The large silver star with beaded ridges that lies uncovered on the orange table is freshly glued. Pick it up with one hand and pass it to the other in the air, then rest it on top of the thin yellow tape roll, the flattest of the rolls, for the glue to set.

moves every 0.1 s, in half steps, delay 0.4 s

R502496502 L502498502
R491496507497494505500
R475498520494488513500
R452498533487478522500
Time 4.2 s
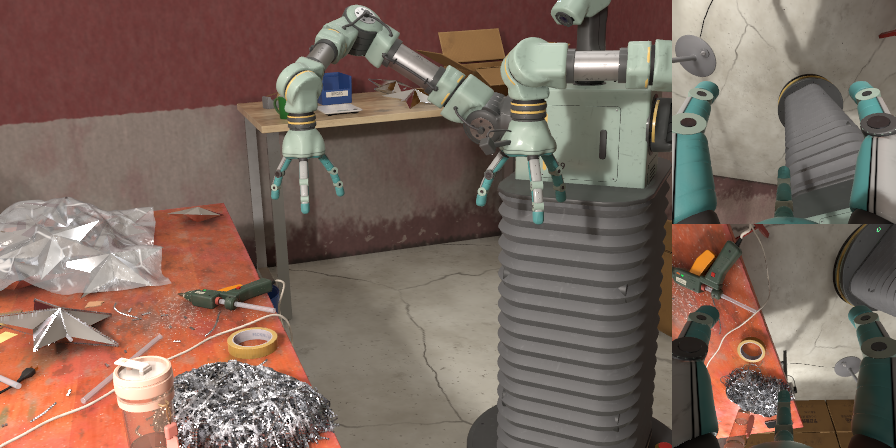C516 R481603645500600500587500450142t500418647i571541647m429541647e514520704 L581592573500600500413500550142t500582647i571459647m429459647e650536557

R436498544484472529500
R426496547481468533500
R422496550479468535500
R420498548479470537500
R418498548477470538500 L504498499
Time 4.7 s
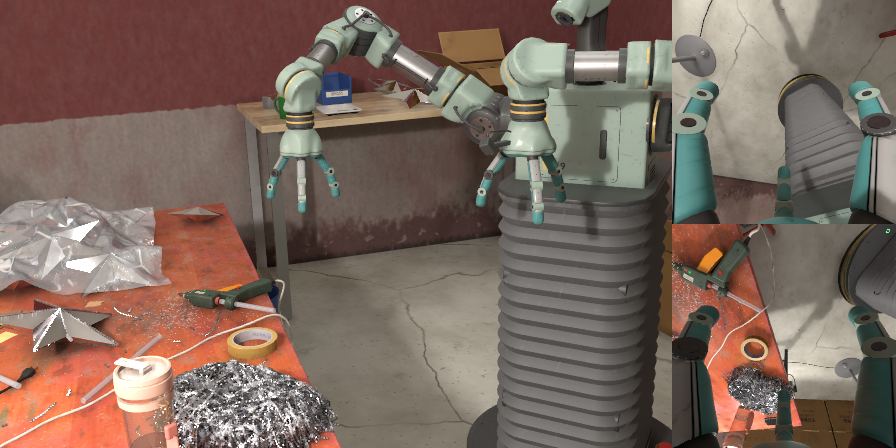C516 R476603648494600496590504456142t500418647i571541647m429541647e514522710 L581592573500600500413500550142t500582647i571459647m429459647e649536557

R416498547478472540500
R416496545478472540500
R416496545476474540500
R413494543476476540500
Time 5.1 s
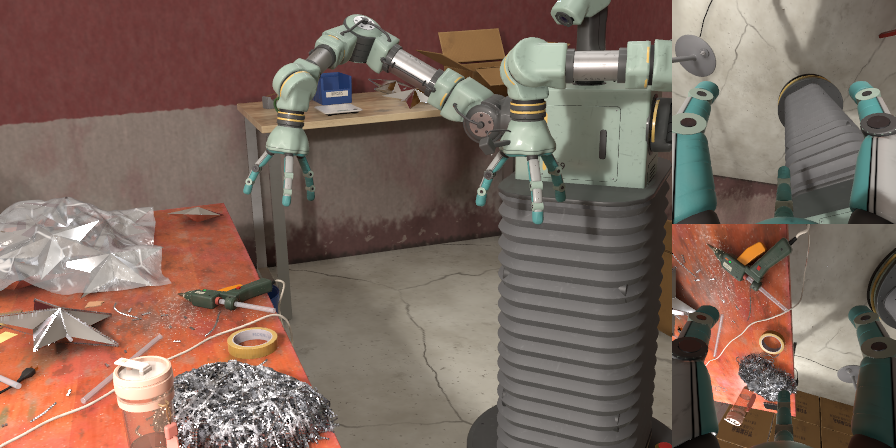C516 R465603654480597485594515468142t500418647i571541647m429541647e515526720 L581592573500600500413500550142t500582647i571459647m429459647e649536557

R413494541476478542500
R411494539476480542500
R410494535474484544500
R408492532474486544500
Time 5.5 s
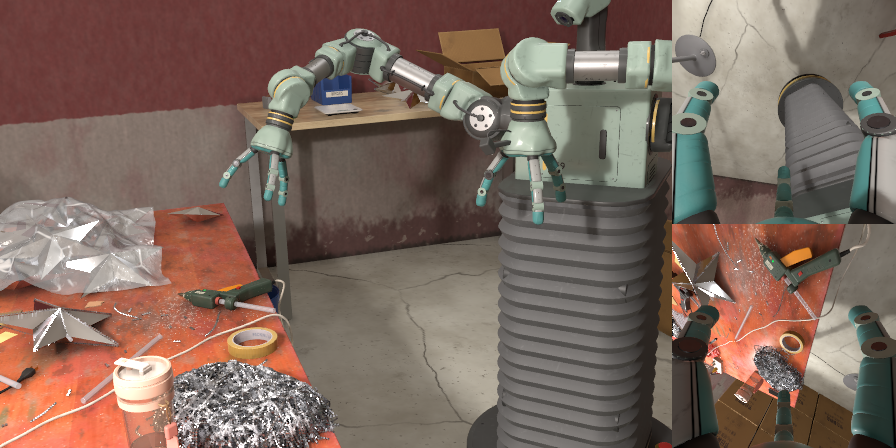C516 R450602661463587467593532481142t500418647i571541647m429541647e517537735 L581592573500600500413500550142t500582647i571459647m429459647e650536557

R405490528474488546500
R404488524474490546500
R404486518474492546500
R401484513477496548500
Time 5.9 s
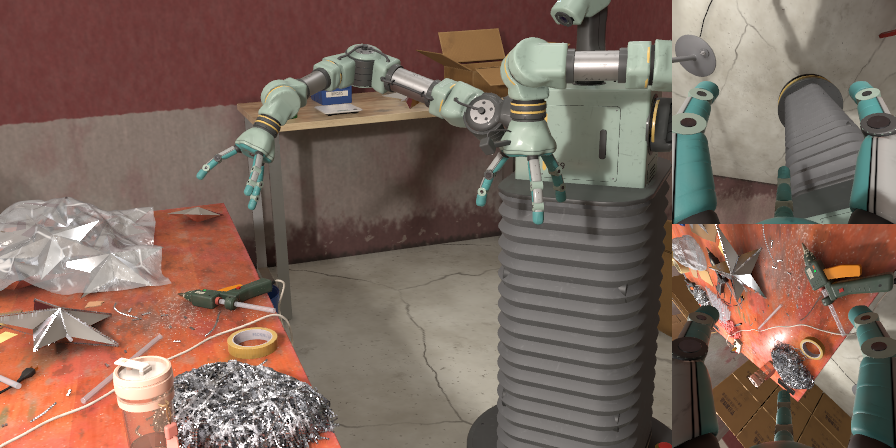C516 R435602666450572452586549485142t500418647i571541647m429541647e517547742 L581592573500600500413500550142t500582647i571459647m429459647e650536557

R402482504479500550500
R402478494481504549500
R411476483487508546500
R424474475492512540500
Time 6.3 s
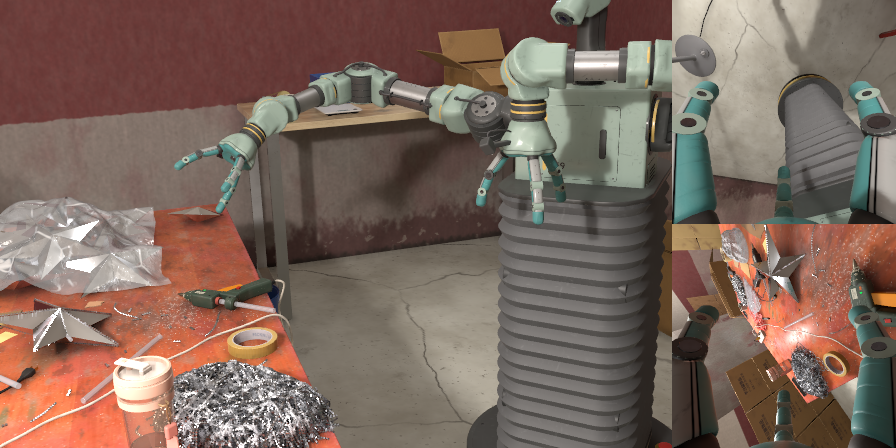C516 R420600669439551440573566482142t500418647i571541647m429541647e515560743 L581592573500600500413500550142t500582647i571459647m429459647e650536557

R437474471497514535500
R447474467501514532500
R447468455505518534500
R447464439509524535500
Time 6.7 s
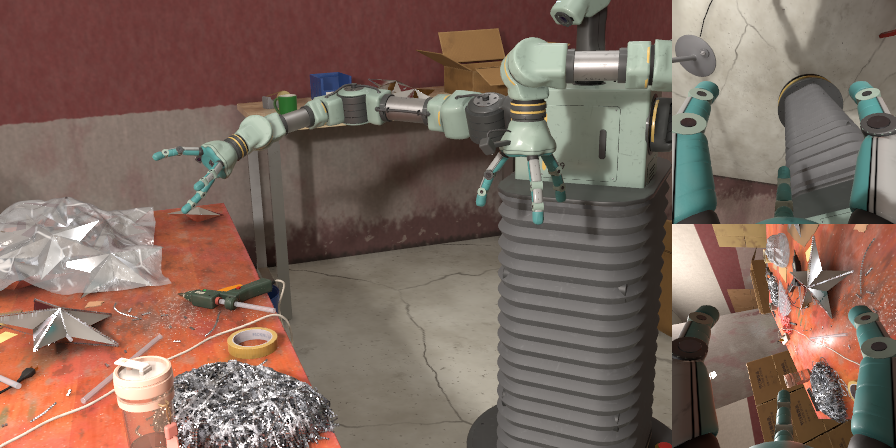C516 R405597668428529437555579474142t500418647i571541647m429541647e509571737 L581592573500600500413500550142t500582647i571459647m429459647e650536557

R450460420515528534500
R456458409523534531500
R466454406530536528500
R476456404534536523500
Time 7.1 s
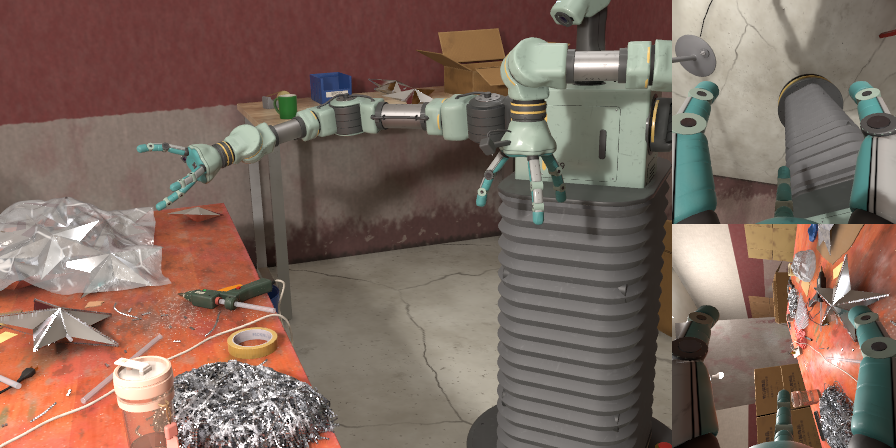C516 R396593663420516443538587471142t500418647i571541647m429541647e505574728 L581592573500600500413500550142t500582647i571459647m429459647e650536557

R484458403535536521500
R492458402537536517500
R498460401539534515500
R500462403538534513500
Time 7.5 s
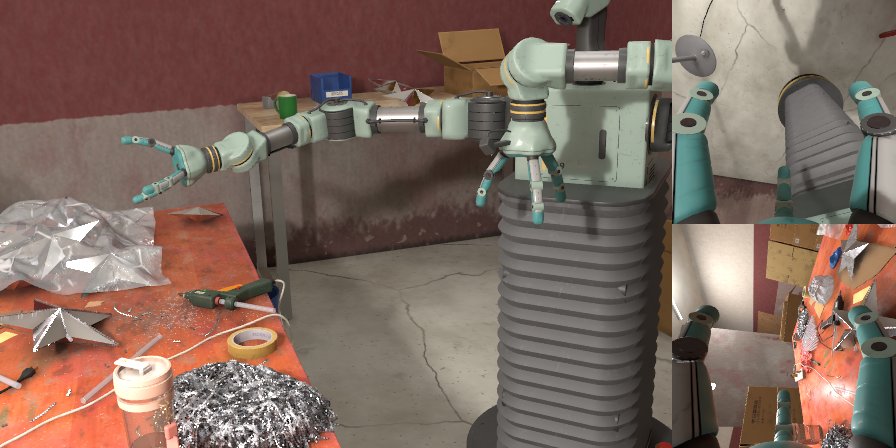C516 R388587650410507458519595476142t500418647i571541647m429541647e499572713 L581592573500600500413500550142t500582647i571459647m429459647e650536557

R503466411536530509500
R505470422531526508500
R507478448521518505500
R508486473512512502500
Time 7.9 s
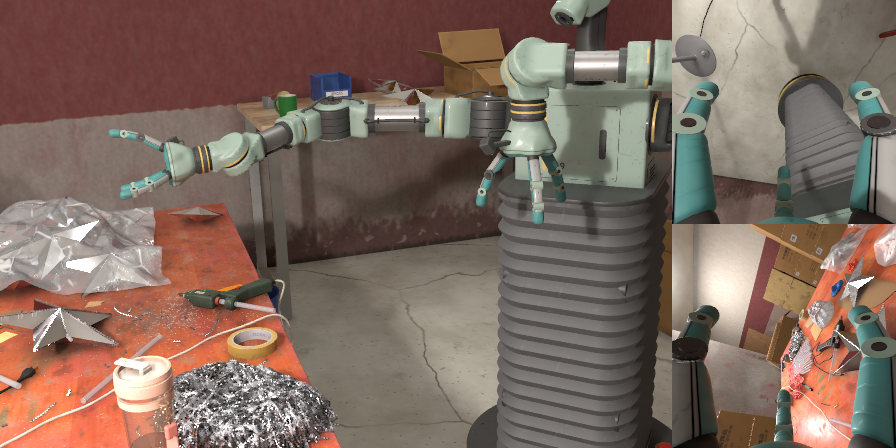C516 R386581636403505476507600493142t500418647i571541647m429541647e496568694 L581592573500600500413500550142t500582647i571459647m429459647e650536557

hold
hold
hold
hold
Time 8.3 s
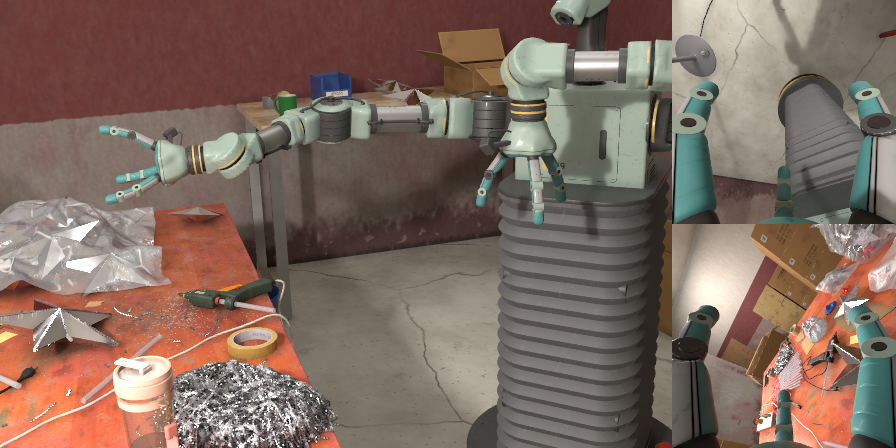C516 R385577624401504489503600508142t500418647i571541647m429541647e496567678 L581592573500600500413500550142t500582647i571459647m429459647e650535557

hold
hold
R506494501
R508492503
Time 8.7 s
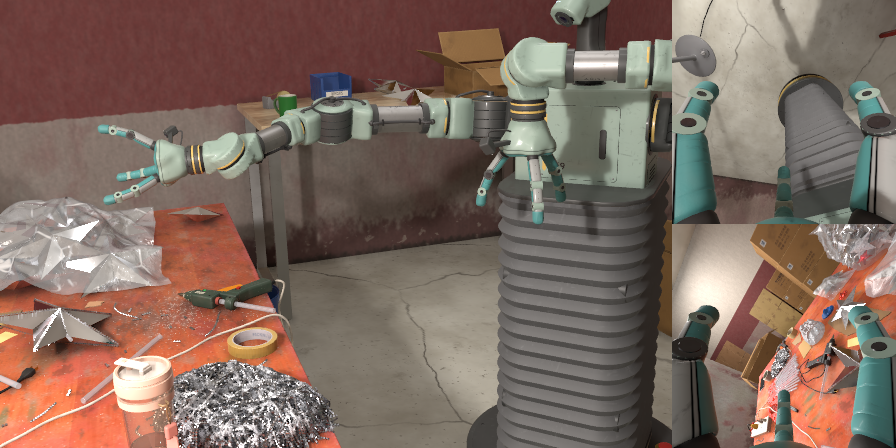C516 R386577624400504491503600509142t500418647i571541647m429541647e497567677 L581592573500600500413500550142t500582647i571459647m429459647e650535557

R508490503
hold
hold
hold
hold
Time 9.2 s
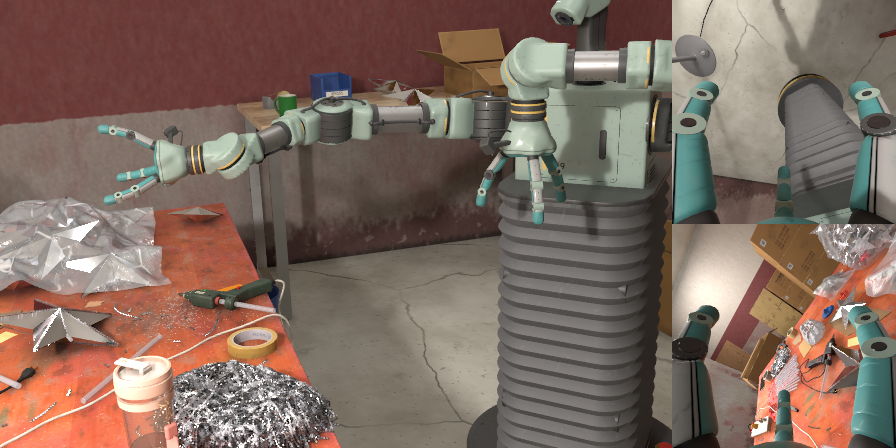C516 R386577624400504491503600509142t500418647i571541647m429541647e497567678 L581592573500600500413500550142t500582647i571459647m429459647e650535557

R504498501
R504504501e501516492 L504504501e496510501
R504514501e501526492 L504516501e496520501
R504526501e501540492 L504530501e496534501
R504540501e501550492 L502542500e496546501
R504552501e501556492 L502554500e496556499
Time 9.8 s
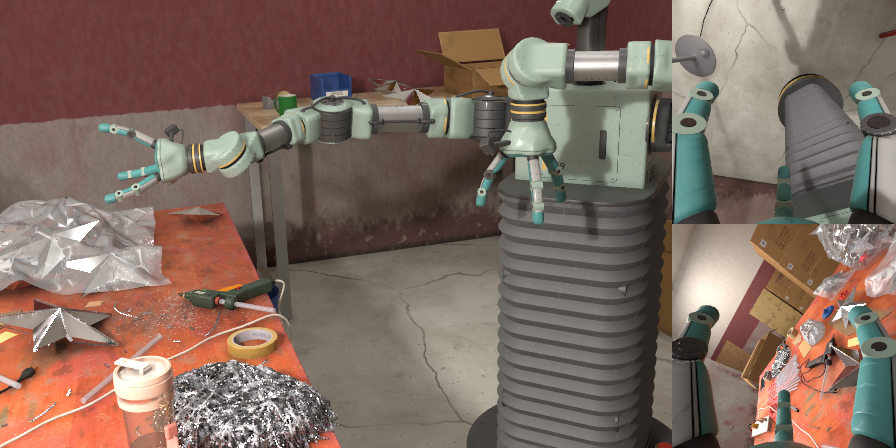C516 R386577624400504491503600509142t500418647i571541647m429541647e497567678 L581592573500600500413500550142t500582647i571459647m429459647e650536557

R504560501e501560490 L502562500e495562497
R504556501e501558490 L502558502e496560499
R504552501e501558490 L504554501e496558501
R504554501e501560490 L504554501e496560501
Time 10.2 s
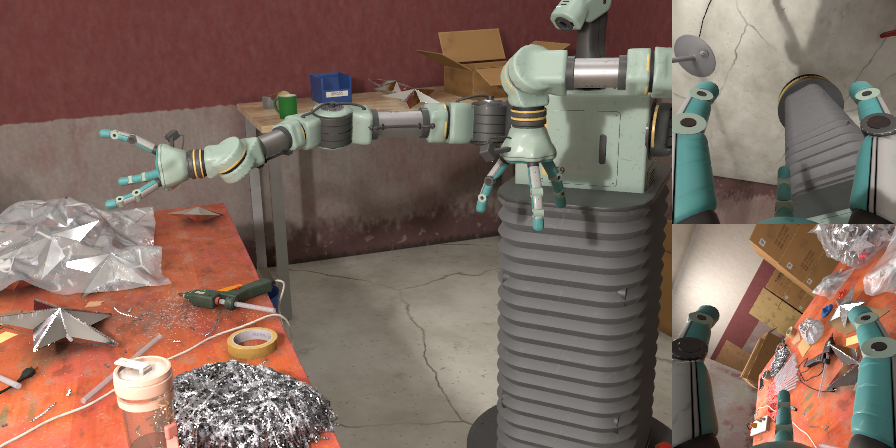C516 R386581624400504491503600509142t500418647i571541647m429541647e496573678 L581596573500600500413500550142t500582647i571459647m429459647e650541557

R506552501e501560492 L504554501e496560501
R504550501e501560492 L502552502e496558501
R504548501e501556492 L502552502e496556501
R504548501e501556490 L502550502e496556501
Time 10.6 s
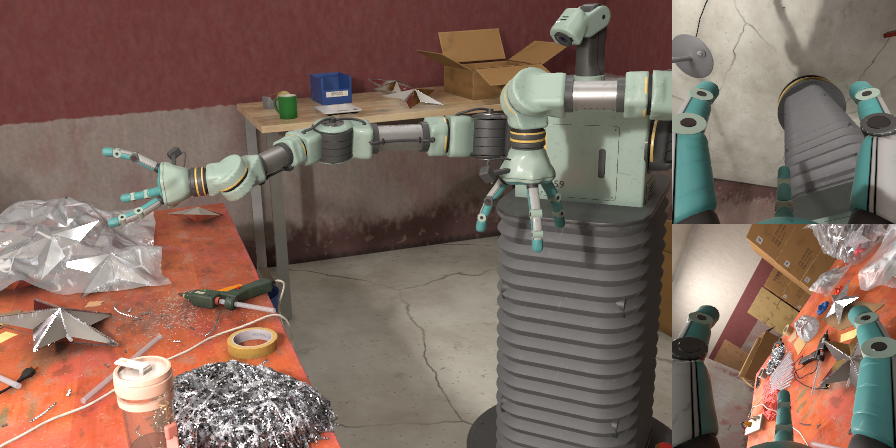C516 R386591624400504491503600509142t500418647i571541647m429541647e496581678 L581606573500600500413500550142t500582647i571459647m429459647e650550556

R504550501e501556490 L502552502e496556501
R504550501e501556490 L502552502e496556501
R504546501e501554490 L502548502e496554503
R504550501e501558492 L502552502e496558503
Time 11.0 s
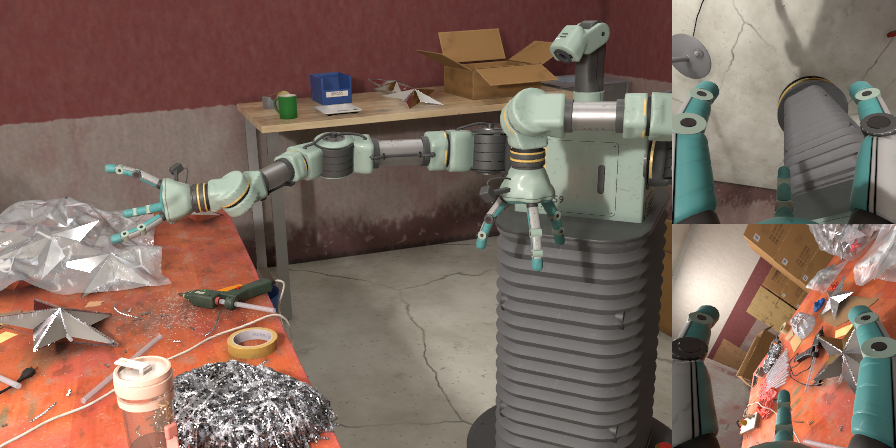C516 R386599624400504491503600509142t500418647i571541647m429541647e496590678 L581614573500600500413500550142t500582647i571459647m429459647e650558556

R504554501e501562492 L504556501e496562501
R504556501e501562492 L504556499e496562501
R504552501e501562492 L504554499e496560501
R504552501e501560492 L502554500e496560501
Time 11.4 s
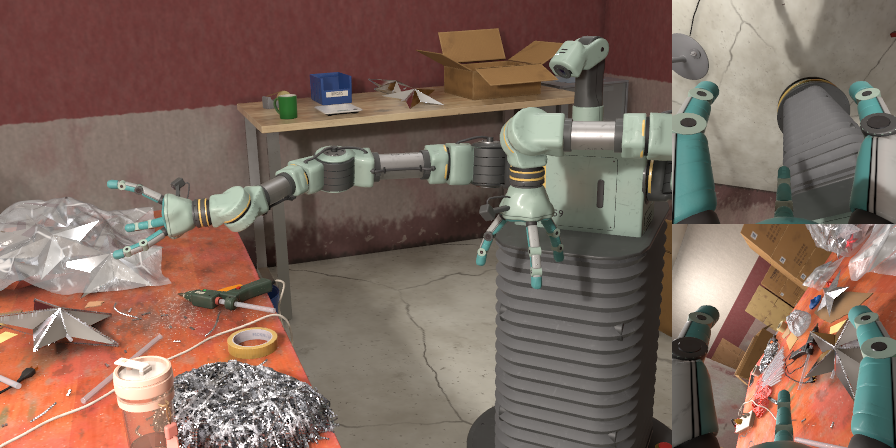C516 R386607624400504491503600509142t500418647i571541647m429541647e496598678 L581622573500600500413500550142t500582647i571459647m429459647e650566556

R504552501e501560492 L502556502e496560501
R504554501e501560490 L502556502e496560501
R504552501e501560490 L502554502e496558501
R504550501e501558492 L502552502e496556501
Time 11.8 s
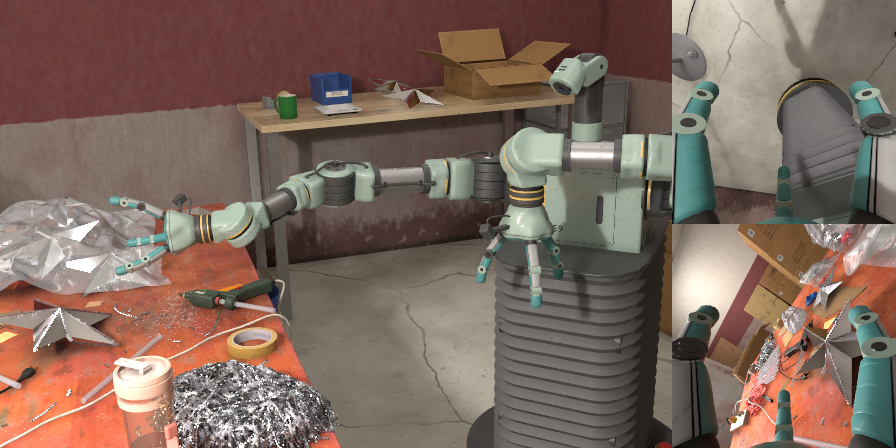C516 R386616624400504491503600509142t500418647i571541647m429541647e496607678 L581631573500600500413500550142t500582647i571459647m429459647e650575556

R504548501e501556492 L502550502e496554501
R504546501e501554492 L502548502e496554501
R504546501e501554490 L502548500e496554501
R504544499e501554490 L502546500e496554503
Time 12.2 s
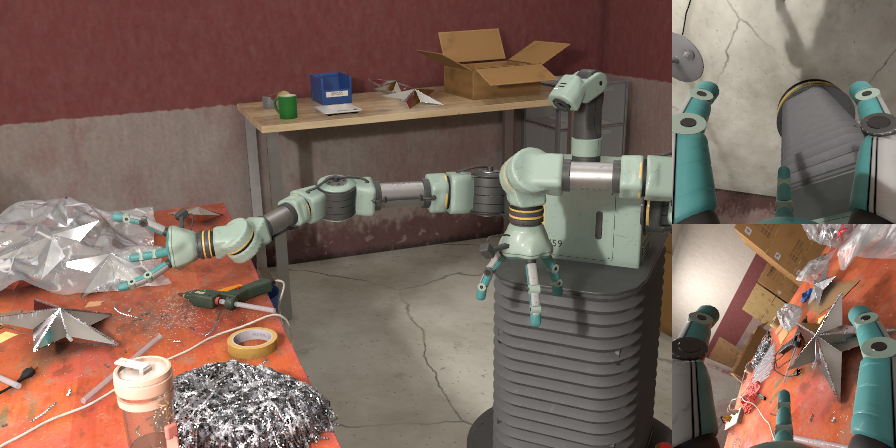C516 R386625624400504491503600509142t500418647i571541647m429541647e496615678 L581640573500600500413500550142t500582647i571459647m429459647e650584556

R504540499e501552492 L502542500e499550504
R502530502e501544492 L504532501e499542504
R502518502 L504520501
hold
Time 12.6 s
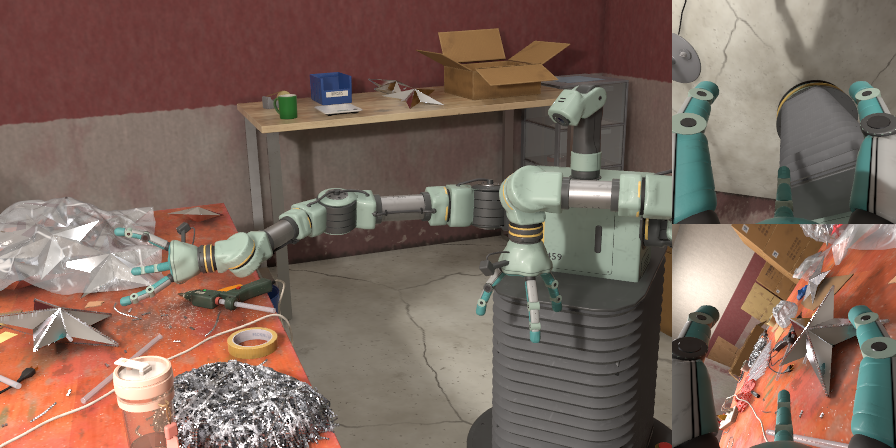C516 R386632624400504491503600509142t500418647i571541647m429541647e496623678 L581647573500600500413500550142t500582647i571459647m429459647e649592556

hold
hold
hold
hold
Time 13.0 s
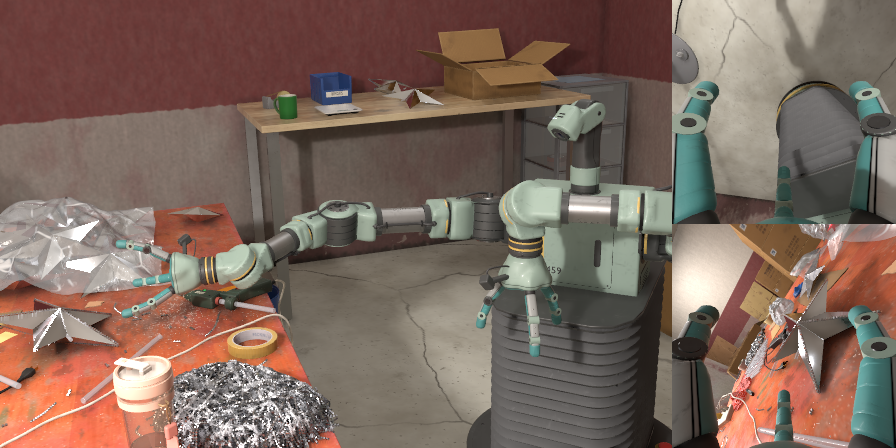C516 R386638624400504491503600509142t500418647i571541647m429541647e496628678 L581652573500600500413500550142t500582647i571459647m429459647e650596557

Re501516496
R504496501e499522496
Re500528498
Re500530498
R500504500
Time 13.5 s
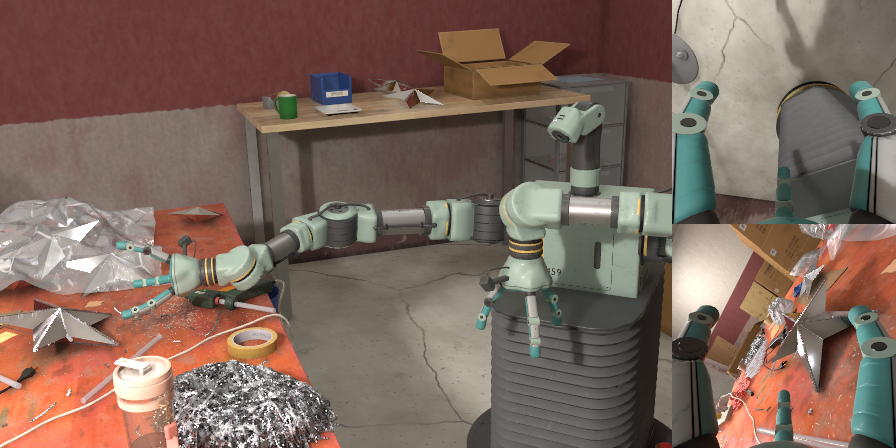C516 R386638624400504491503600509142t500418647i571541647m429541647e496628678 L581653573500600500413500550142t500582647i571459647m429459647e650597557

R492522497
R481542495
R473558492500498502500
R473562492
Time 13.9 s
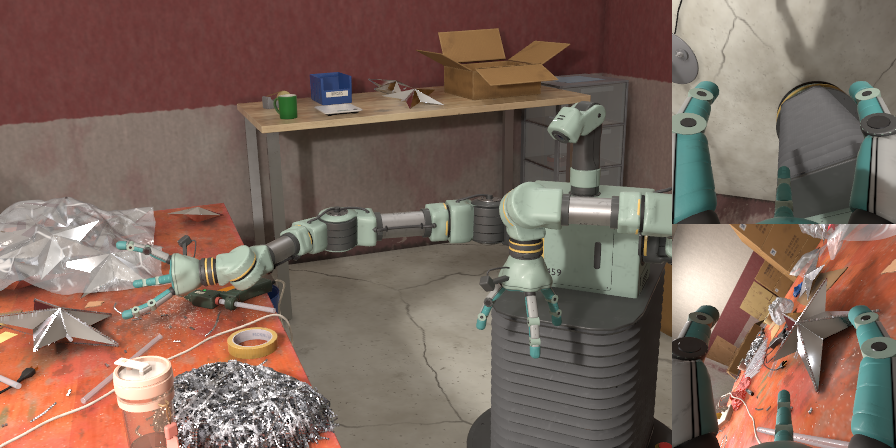C516 R386638624400504491503600509142t500418647i571541647m429541647e496632678 L581653573500600500413500550142t500582647i571459647m429459647e650597557

R475562494
R483552494
R492540497
R500524502
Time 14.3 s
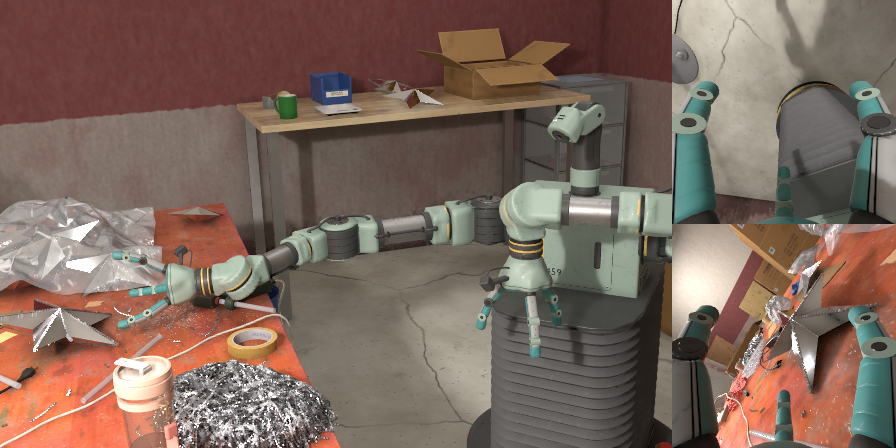C516 R382645623401503490503600509142t500418647i571541647m429541647e497637671 L581653573500600500413500550142t500582647i571459647m429459647e650597557

R504512512498502500500
R503502520
R500498528500504498500
R497496535500504498500
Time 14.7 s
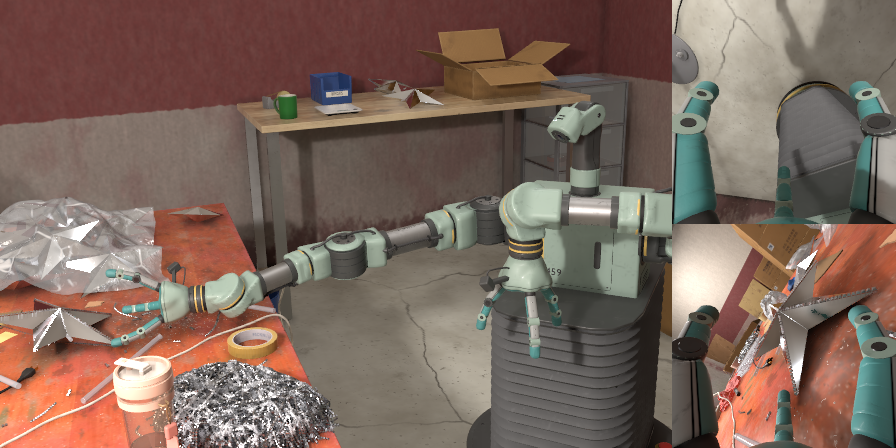C516 R379653622401503490502600509142t500418647i571541647m429541647e500641660 L581653573500600500413500550142t500582647i571459647m429459647e650597557

R496496539499506496500
R495496545499506496500
R493496550501506494500
R493496552501506494500
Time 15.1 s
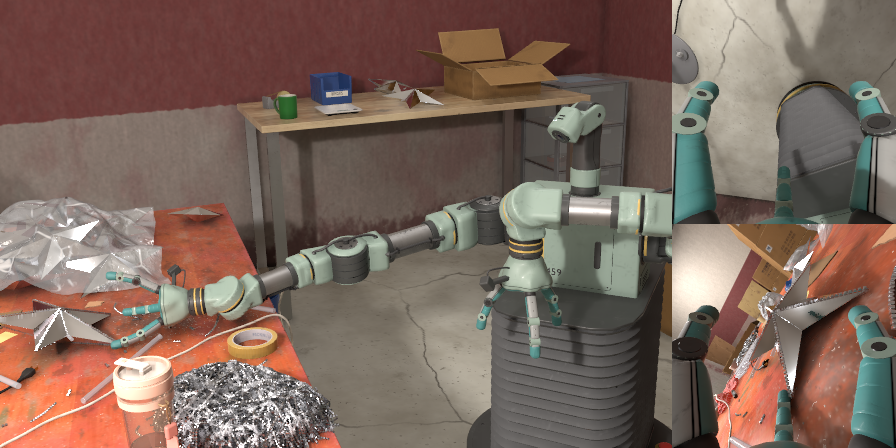C516 R378654625400504491503600509142t500418647i571541647m429541647e501643658 L581653573500600500413500550142t500582647i571459647m429459647e650597557

R493494552501506496500
R497496547499506496500
R498496541500506498500e493490521
R503496532m500501500
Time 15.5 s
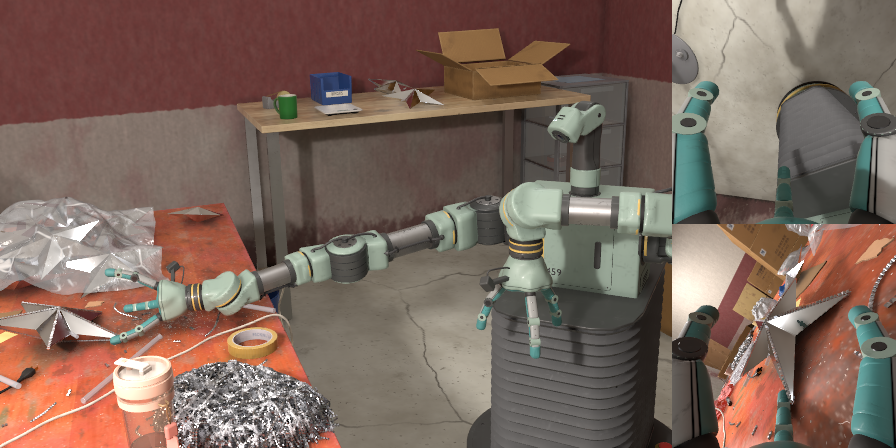C516 R376654631400507494506599509142t500418647i571541647m429540647e501643660 L581653573500600500413500550142t500582647i571459647m429459647e650597557

hold
hold
hold
hold
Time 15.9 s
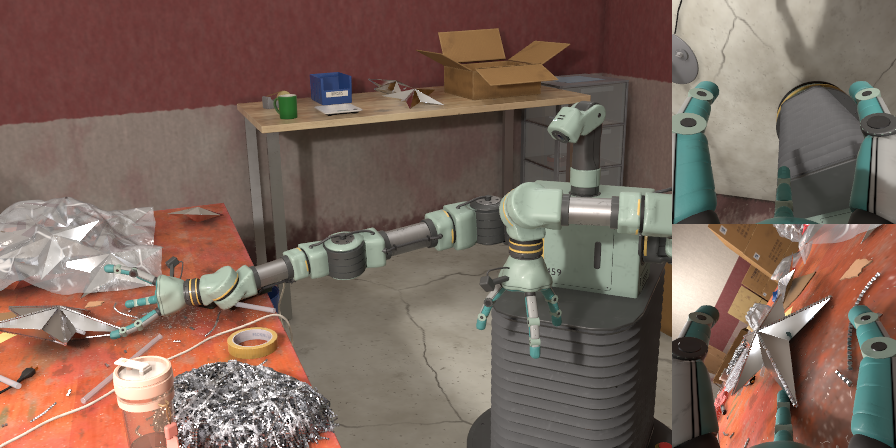C516 R375655636400508497508599508142t500418647i571541647m429540647e500642663 L581653573500600500413500550142t500582647i571459647m429459647e650597557

hold
hold
hold
hold
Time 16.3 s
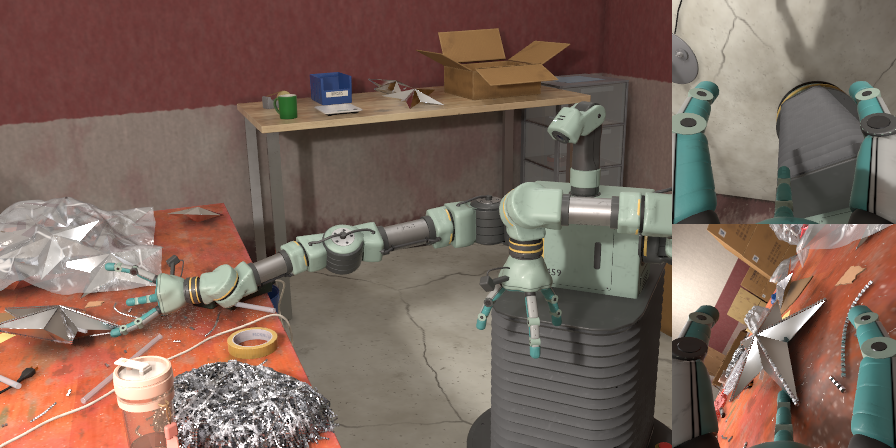C516 R375654639400508498508599508142t500418647i571541647m429540647e499639666 L581653573500600500413500550142t500582647i571459647m429459647e650597557

R508488497499496496500t500503500i497498500m504499500
R511482490499492492500t500512500i490494500m511495500
R510482486499490490500t500512500i490494500
R512486486499490492500t500510499i491495499m509495499
R510496488499492492500t500506500i491495500m509495500
R510502488499494494500t500505500i490494500m510494500
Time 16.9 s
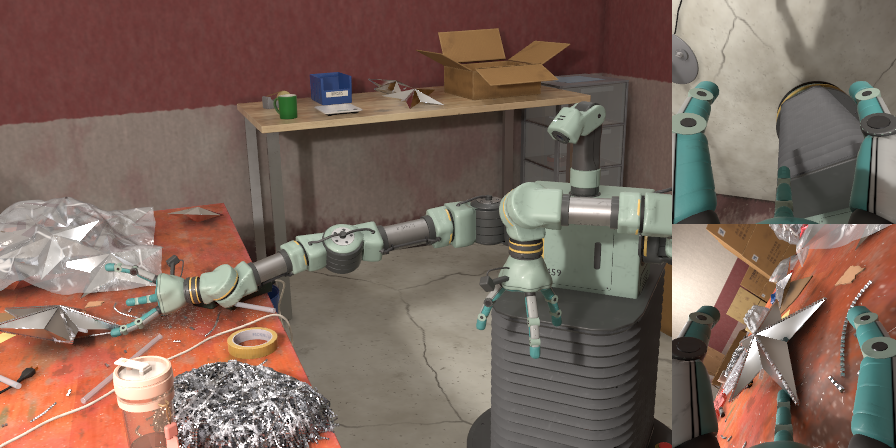C516 R375654639400509497509599508142t500420647i568539647m432539647e499639666 L581653573500600500413500550142t500582647i571459647m429459647e650597557

R510504488499494494500t500505500i490494500m510494500
R511504490499494494500t500506500i490494500m510494500
R509504491499492494500t500508500i490494500m510494500
R509504493499492494500t500508500i490494500m510494500
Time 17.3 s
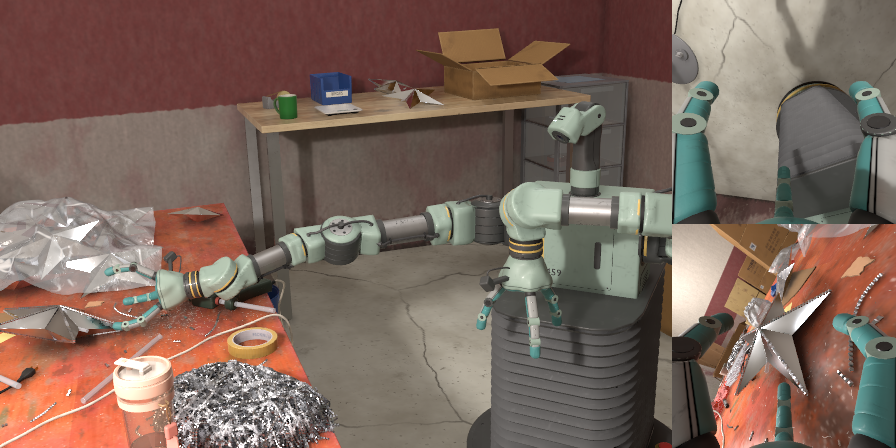C516 R375653636401514492513599508114t500434647i555532647m445532647e498635670 L581653573500600500413500550142t500582647i571459647m429459647e650597557

R509504491499492494500t500509500i490494500m510494500
R509502491499494494500t500509500i489494500m510494500
R509502491499494494500t500509500i489494500m511494500
R509500491497494494500t500511500i489494500m511494500
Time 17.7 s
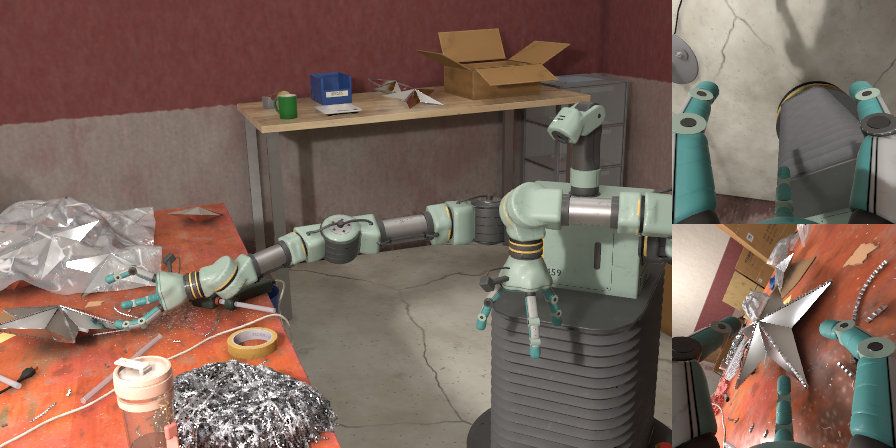C516 R376655634402517488516598508086t500444647i542524647m458524647e498635670 L581653573500600500413500550142t500582647i571459647m429459647e650597557

R511502490497494494500t500512500i489494500m511494500
R511502490497492494500t500512500i490494500m510494500
R511502490499492492500t500512500i495497500m505497500
R509502493t500513500i496498500m504497500
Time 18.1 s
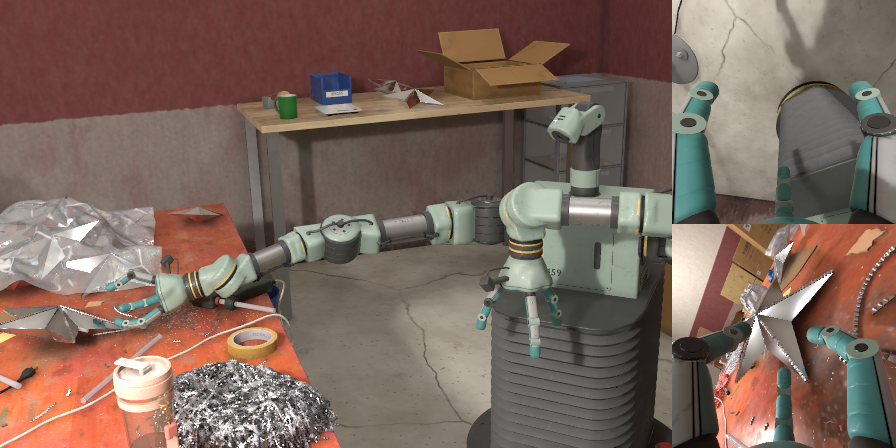C516 R376656632403520485519598508059t500455647i529517647m471517647e498635670 L581653573500600500413500550142t500582647i571459647m429459647e650597557

R509502493499494494500t500504500i497499499m503498499
R511504490499494494500t500508497i487492494m513492494
R511504490499492494500t500504500i500499500m501500500
R509504491499492494500t500508498i493496497m507496497
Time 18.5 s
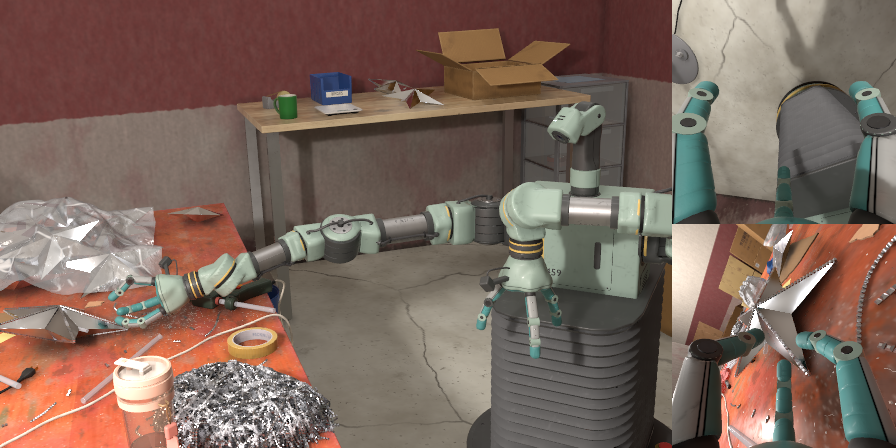C516 R377657631404523482522597508037t500469647i521512647m479512647e498634670 L581653573500600500413500550142t500582647i571459647m429459647e650597557

R509502491499492494500t500514494i486492492m514492492
R511502492499494494500t500499501i505503502m495503502
R511502492499494494500t500495503
R511502494
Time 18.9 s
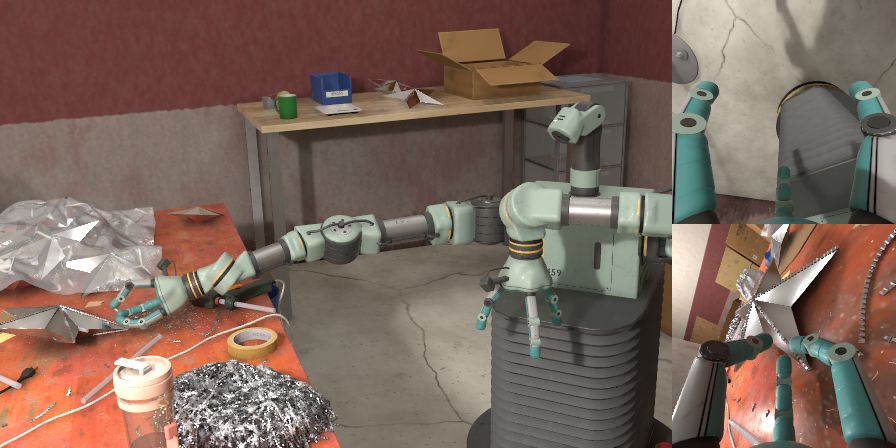C516 R377658629406527478525596509020t500479646i514508645m486508645e498635669 L581653573500600500413500550142t500582647i571459647m429459647e650597557

R510504497499496496500
R508504499
R506506499e506520473
R506506501e509524468
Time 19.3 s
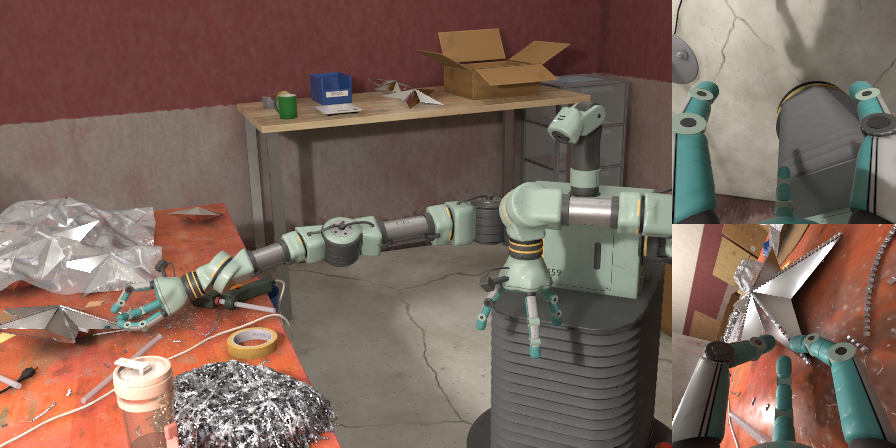C516 R378660627408529475528596509025t500479646i517510646m483510646e498636667 L581653573500600500413500550142t500582647i571459647m429459647e650597557

hold
R507502503
hold
hold
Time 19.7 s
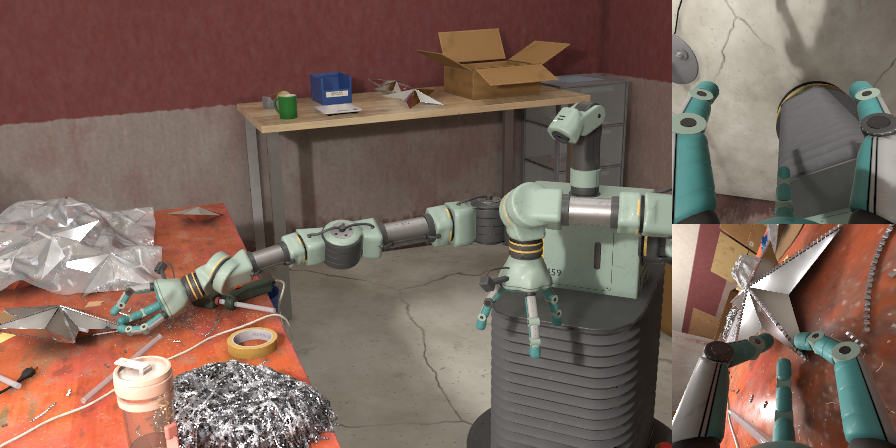C516 R378661627408530474529595509028t500478647i519511647m481511647e499638665 L581653573500600500413500550142t500582647i571459647m429459647e650597557

hold
hold
R507498507t500505500i495498500m505497500
R505500509
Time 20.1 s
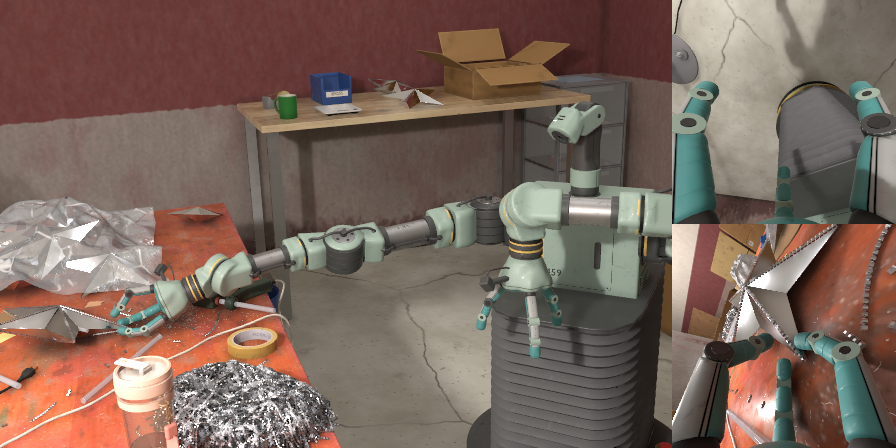C516 R378662627408530474529595509028t500478647i519511647m481511647e499639663 L581653573500600500413500550142t500582647i571459647m429459647e650597557

R506500511t500505500i495497500m505497500
R505500507t500505500i495497500m505497500
R507498505t500505500i495497500m505497500 Le496502501
Rt500505500i495497500m505497500
Rt500502499i496498498m504498498
Rt500504497i493496495m507496495
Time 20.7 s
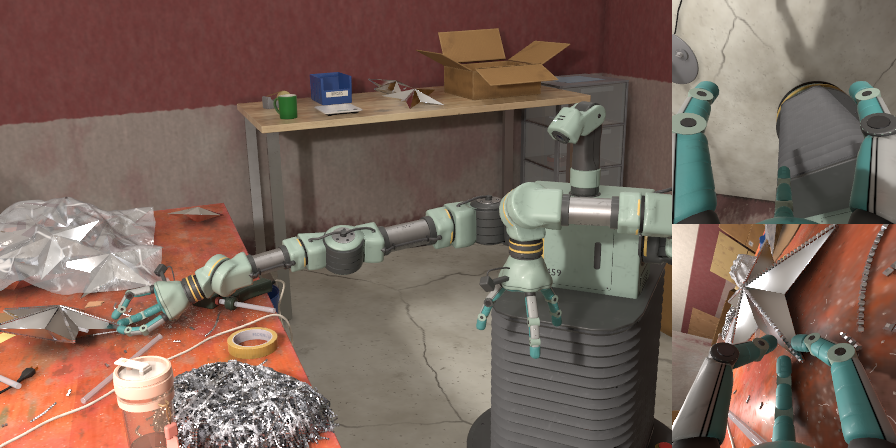C516 R378663628408531474529595509017t500484647i514508647m486508647e499639664 L581653573500600500413500550142t500582647i571459647m429459647e650597557

Rt500506496i489494493m510495493
Rm510496494
hold
hold
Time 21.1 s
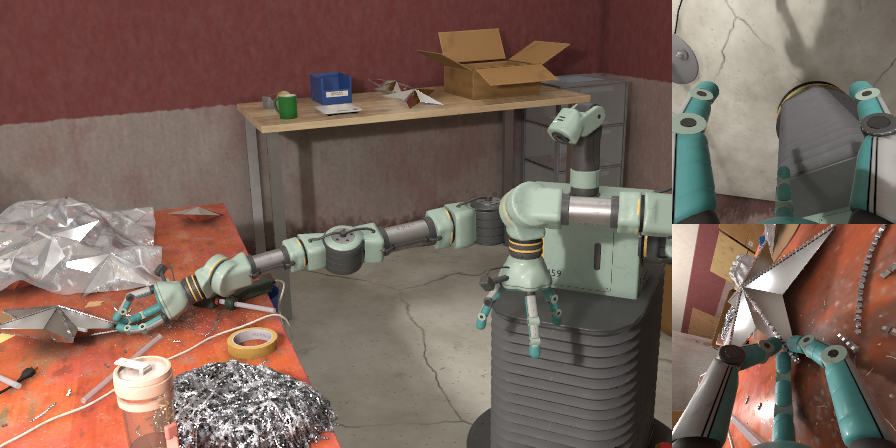C516 R377663628408531474529595509008t500489647i511506647m489505647e499639664 L581653573500600500413500550142t500582647i571459647m429459647e650597557

hold
hold
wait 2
R508492501
R508488501e497494508
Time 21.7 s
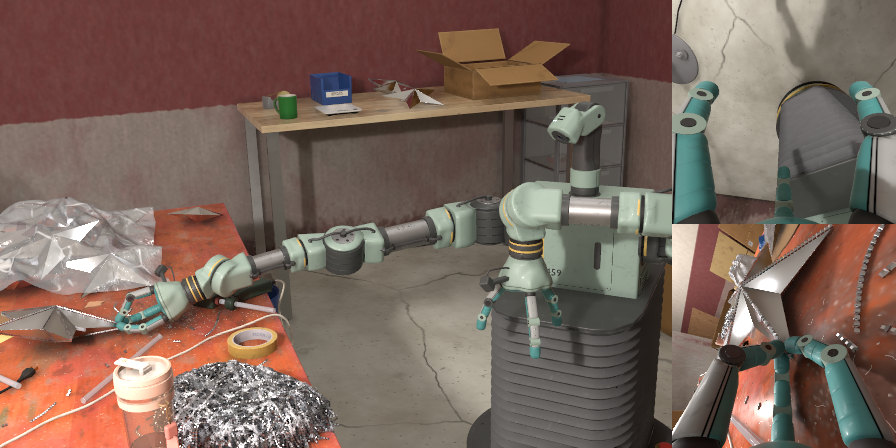C516 R378663628408531474529595509003t500493644i510504646m490502645e499639664 L581653573500600500413500550142t500582647i571459647m429459647e650597557

R508486501e495486519
R510486503e492480529
R513490504e489474538
R517492506
R523496505500500498500
R527496506
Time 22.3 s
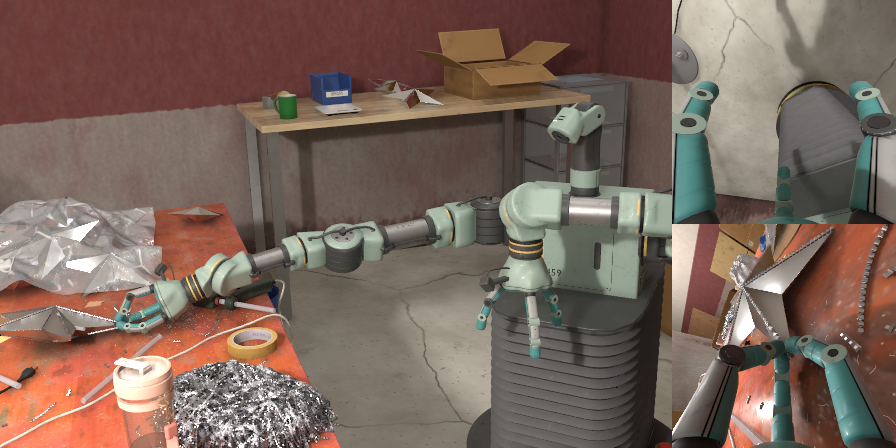C516 R378662628408531474529595509003t500493644i510504645m491502645e499638666 L581653573500600500413500550142t500582647i571459647m429459647e650597557

R533496503
R537494503500500498500
R543494504499500496500
R547494503501500496500
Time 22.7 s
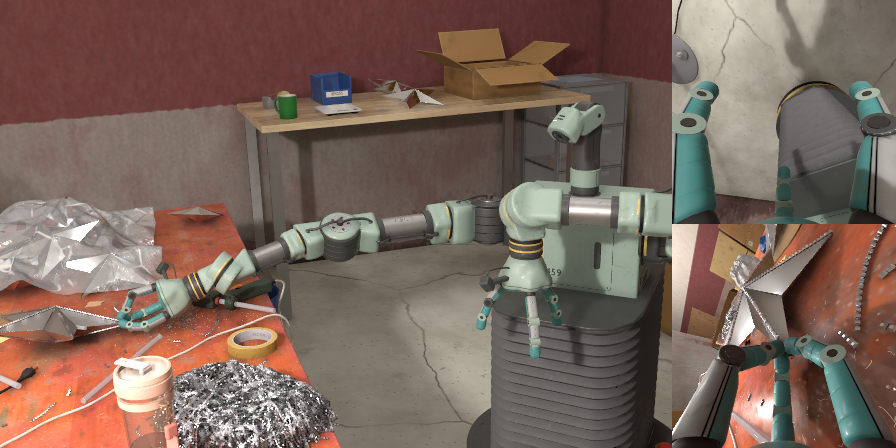C516 R380662628409531474530595509002t500493644i509503645m491502645e497633674 L581653573500600500413500550142t500582647i571459647m429459647e650597557

R551494505501500496500
R553494504501500496500
R553494504501500496500
R549494503501500494500
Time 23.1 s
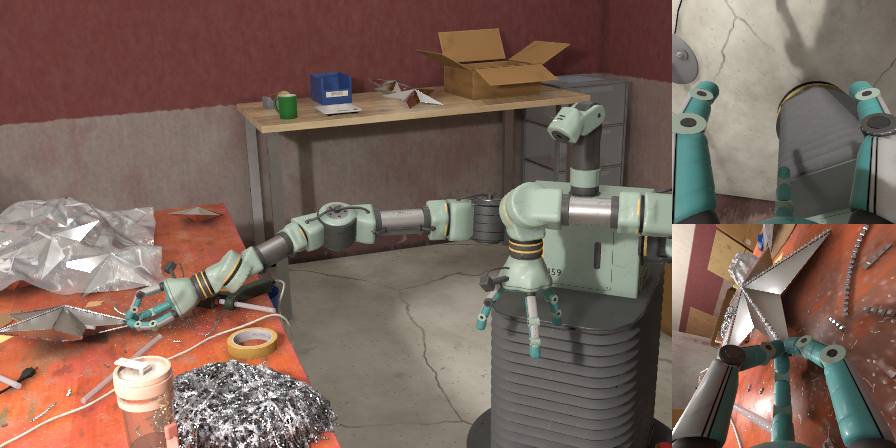C516 R385661628409533474531595509002t500493644i509503645m491502645e496629684 L581653573500600500413500550142t500582647i571459647m429459647e650597557

R543494502
R537496503
R527496502
hold
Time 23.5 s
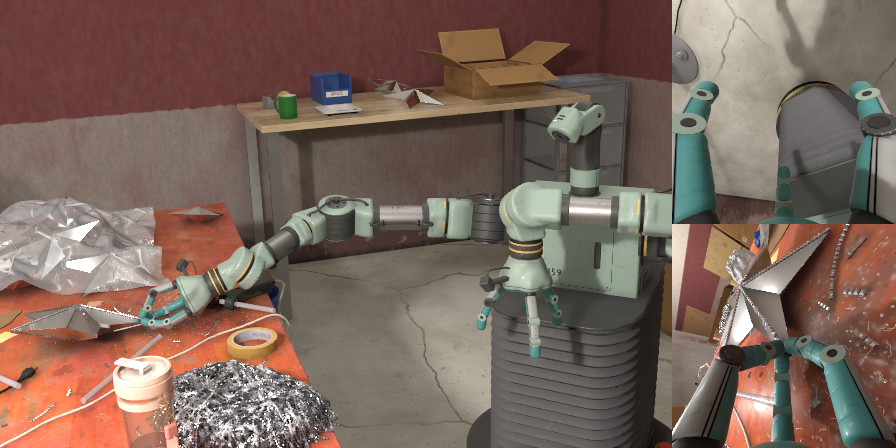C516 R392661629410535475533594510002t500493644i509503645m491502645e496628692 L581653573500600500413500550142t500582647i571459647m429459647e650597557

hold
hold
hold
hold
